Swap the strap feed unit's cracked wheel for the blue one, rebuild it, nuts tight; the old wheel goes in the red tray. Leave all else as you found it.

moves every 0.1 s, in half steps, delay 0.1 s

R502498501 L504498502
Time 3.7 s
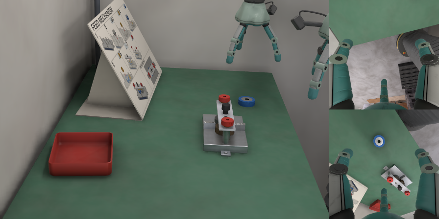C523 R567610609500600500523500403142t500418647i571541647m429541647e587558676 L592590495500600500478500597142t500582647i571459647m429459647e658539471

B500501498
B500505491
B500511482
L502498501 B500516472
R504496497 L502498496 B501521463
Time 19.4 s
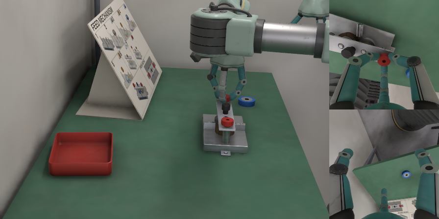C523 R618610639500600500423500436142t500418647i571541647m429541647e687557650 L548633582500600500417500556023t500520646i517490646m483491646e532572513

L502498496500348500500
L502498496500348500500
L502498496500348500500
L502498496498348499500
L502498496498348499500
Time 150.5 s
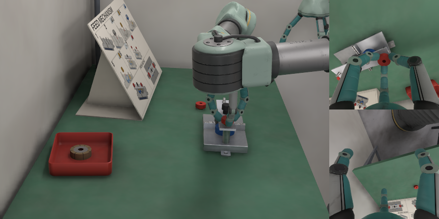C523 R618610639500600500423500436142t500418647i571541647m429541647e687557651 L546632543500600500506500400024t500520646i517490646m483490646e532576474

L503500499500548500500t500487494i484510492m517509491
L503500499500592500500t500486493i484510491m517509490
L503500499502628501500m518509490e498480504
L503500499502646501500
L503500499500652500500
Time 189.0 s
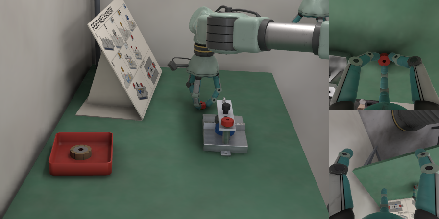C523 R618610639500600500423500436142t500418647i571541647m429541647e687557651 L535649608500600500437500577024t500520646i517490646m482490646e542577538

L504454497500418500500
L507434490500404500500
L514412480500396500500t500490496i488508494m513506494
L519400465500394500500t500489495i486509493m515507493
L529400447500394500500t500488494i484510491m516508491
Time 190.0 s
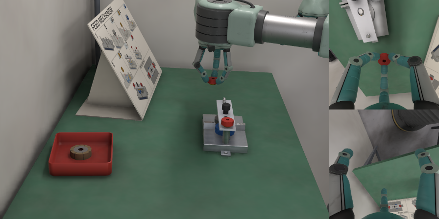C523 R618610639500600500423500436142t500418647i571541647m429541647e687557651 L543623592500600501409500458024t500520646i517490646m482490646e534568520

L534512437498394499500
L524524458498398499500
L513526477498408499500
L507520490500428500500
L504512497500456500500
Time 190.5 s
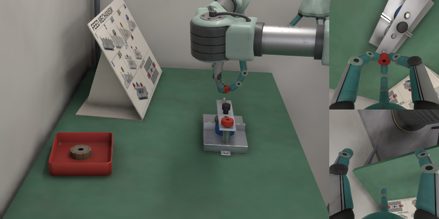C523 R618610639500600500423500436142t500418647i571541647m429541647e687557650 L548626582500600500457500410024t500520646i517491646m482490646e532576514

hold
hold
hold
hold
hold
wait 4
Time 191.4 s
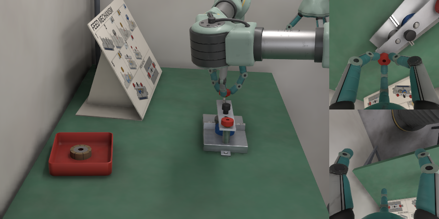C523 R618610639500600500423500436142t500418647i571541647m429541647e687557651 L549628582500600500470500405024t500520646i517491646m482490646e532577514

L502498501500492500500
L502498501500478500500
L502498501500464500500
L503500499500456500500
L503500499500452500500
L503500499500452500500
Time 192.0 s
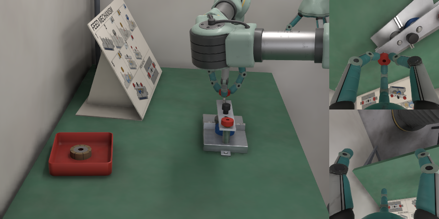C523 R618610639500600500423500436142t500418647i571541647m429541647e687557651 L549628582500600500488500401024t500520646i517491646m482490646e533579514

L503502499500460500500
L503506499m514509493
L503510499
L503512499
L503512499
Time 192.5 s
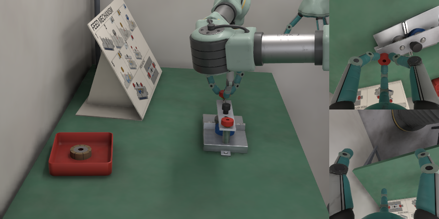C523 R618610639500600500423500436142t500418647i571541647m429541647e687557651 L549629582501600500509500400024t500520646i516491646m482491646e533581514

L503512499
hold
hold
hold
L503500499500546500500t500486494i484510491m517508492
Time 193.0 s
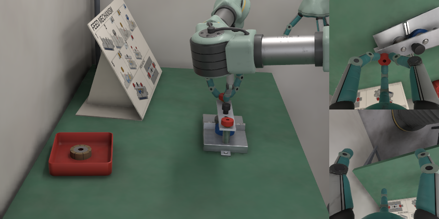C523 R618610639500600500423500436142t500418647i571541647m429541647e687557650 L549631582500600500509500400024t500520646i516491646m481491646e533582514

L503500499502592501500t500485493i483511490m518508491
L501500498502632501500
L501500498502646501500
L503502499500652500500
L502500501500654500500
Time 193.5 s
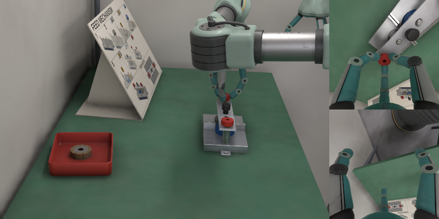C523 R618610639500600500423500436142t500418647i571541647m429541647e687557651 L549631582500600500445500416023t500520646i516490646m482491646e532577513

L502500501500654500500
L502500501500654500500
L502500501500654500500
L502500501500654500500
L504500502500654500500
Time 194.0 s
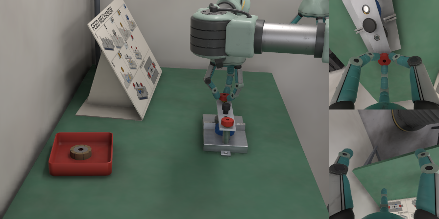C523 R618610639500600500423500436142t500418647i571541647m429541647e687557651 L549631582500600500400500505023t500520646i516491646m482491646e532570514

L504500502500654500500
L504500500500654500500
L504500500500654500500i483512490
L504500500501654498500
L504500500501654498500
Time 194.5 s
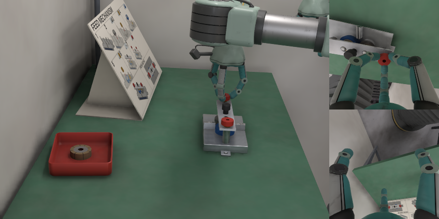C523 R618610639500600500423500436142t500418647i571541647m429541647e687557651 L548631582500600500454500589023t500520646i517491646m482491646e532564514

L504500500501654498500
L504500500500654500500
L504500500500654500500
L504500500500654500500
L505500498500654500500
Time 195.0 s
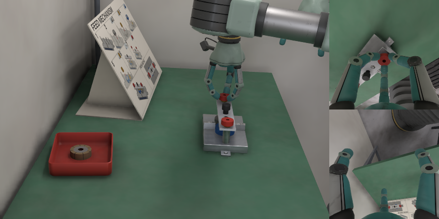C523 R618610639500600500423500436142t500418647i571541647m429541647e687557651 L548631582500600500554500584023t500519646i517491646m482490646e533559515

L504500500500654500500
L505500498500654500500
L503500499500654500500
L504502497500654500500
L503500499500654500500t500489495i487510493m514507494
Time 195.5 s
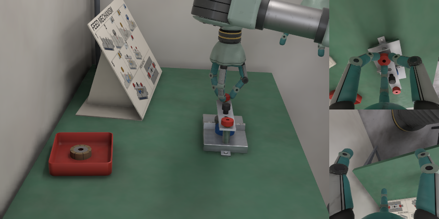C523 R618610639500600500423500436142t500418647i571541647m429541647e687557651 L549632582500600500600500496023t500519646i517491646m482490646e533554515

L503502499500654500500t500496498i495503498m505502498
L503502499498646499500t500501500i501500500m500499500
L503502499498608499500t500502500i502499500m499499500
Lt500503500i503499500m498498500
L503498499500526500500t500504500i504498500m497498500
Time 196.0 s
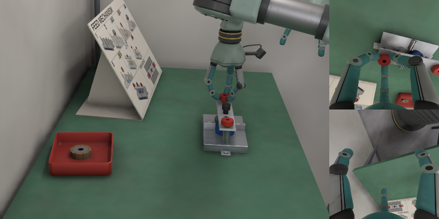C523 R618610639500600500423500436142t500418647i571541647m429541647e687557650 L549632582500600500556500417028t500522646i518489646m480490646e534552516

hold
Li503498500
Lt500501500i502499500m499499500
L501498498500476500500t500501500
L501498498500430500500
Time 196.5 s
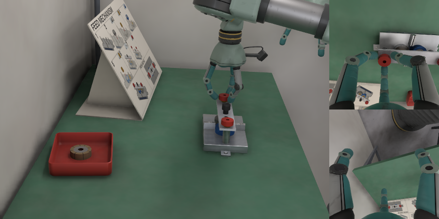C523 R618610639500600500423500436142t500418647i571541647m429541647e687557650 L549632582500600500550500414036t500526646i522487646m477488646e534551516

L499498497500388500500i501500500m500499500
L499498497500362500500t500501500
L500498496500352500500
L502498496500348500500
L502498496500348500500
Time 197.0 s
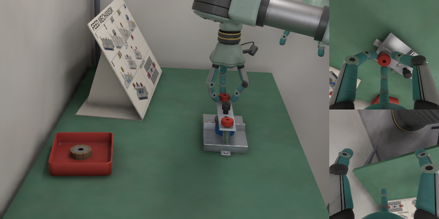C523 R618610639500600500423500436142t500418647i571541647m429541647e687557651 L548632582500600500597500474037t500527646i523487646m477487646e533555515

L503498499499348502500
L503498499499348502500
L503500499499348502500
L501498498502348501500
L501498498502348501500
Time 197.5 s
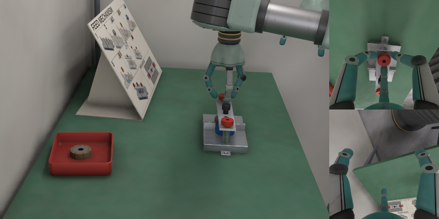C523 R618610639500600500423500436142t500418647i571541647m429541647e687557651 L548632582500600500571500570037t500527646i523487646m477487646e533559515

L501498498500348500500
L503498499500348500500
L503498499500346500500
L503498499500346500500
L503498499500348500500
